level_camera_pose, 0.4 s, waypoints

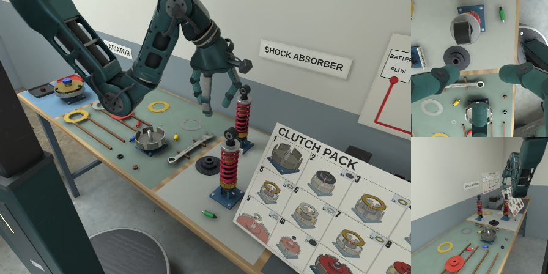R 16 326 572, 1 100 0, -97 1 -26, 49, tips 0 -33 152, 28 16 152, -29 16 152. Base. Camera 1442, 0 60 80, 100 0 0
R504582393501600500403501474049t500500500i500500500m500500500 B500500500

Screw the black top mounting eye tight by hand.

R503581393500600500404500474049t500501500i500499500
